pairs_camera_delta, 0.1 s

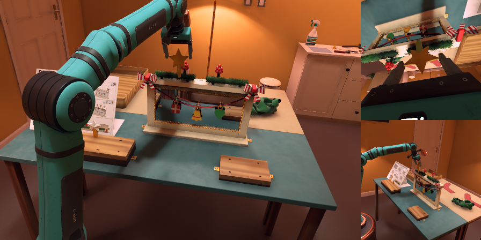R -7 -269 1107, 9 60 79, -99 -7 16, 88. Base. Camera 739, 5 -87 -50

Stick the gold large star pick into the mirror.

position x=+53 y=-35 z=+12 rotation rx=+1.8 ry=+0.7 rz=-1.0 grip=-10 | base forward=+0 left=+0 turn_left=+0.0
